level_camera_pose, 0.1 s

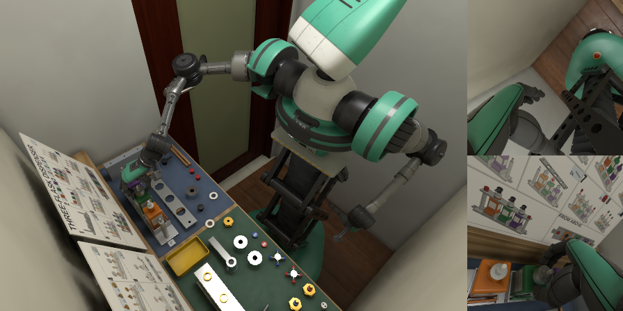R -332 846 572, -1 100 0, -97 -1 -25, 36, tips 15 21 124, 24 72 125, 6 72 125, -10 40 61, -22 39 55. L 411 1012 568, -25 56 79, -64 -71 30, 96, tips 15 12 123, 21 -106 124, 4 -106 125, -13 -107 122, -28 -104 102. Base. Camera 1846, 0 76 66, 100 0 0
R417711393499600500403499475036t500500500i500500500m500500500r500500500l500500500 L603753392475556579436429530096t500500500i500500500m500500500r500500500l500500500 B500500500

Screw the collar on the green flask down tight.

R417711393499600500423499436035t501501500i499500500r500500502l500500503
